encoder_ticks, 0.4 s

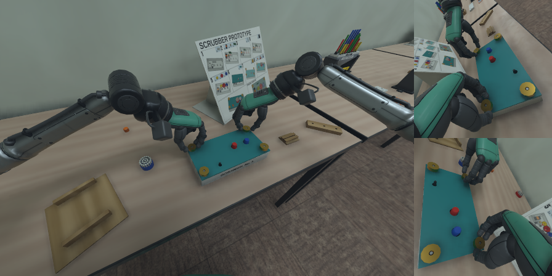R joints 92 47 -63 90 101 -74 -40, 598 -136 57, 0 0 -100, 22 98 0, 24, tips 15 27 124, 24 67 125, 6 66 125, -10 40 66, -22 39 59. L joints 84 46 -59 119 72 -72 11, 513 45 58, -1 0 -100, -57 82 0, 24, tips 15 -26 124, 23 -65 125, 6 -65 125, -10 -40 66, -22 -39 59. Torso joints 90. Base. Head 0 26. Camera 244 0 370, 69 0 -72, 0 -100 0
3095,2586,1329,3070,3193,1209,1592,24,15,27,124,24,67,125,6,66,125,-10,40,66,-22,39,59,2998,2574,1379,3401,2871,1233,2170,24,15,-26,124,23,-65,125,6,-65,125,-10,-40,66,-22,-39,59,90,0,0,2048,2048,2340

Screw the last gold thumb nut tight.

3089,2600,1327,3095,3168,1237,1650,22,15,26,124,24,62,125,6,65,125,-10,40,66,-22,39,59,2995,2571,1382,3384,2902,1239,2109,20,15,-26,124,24,-64,125,6,-63,125,-10,-41,66,-21,-39,60,90,0,0,2048,2048,2340
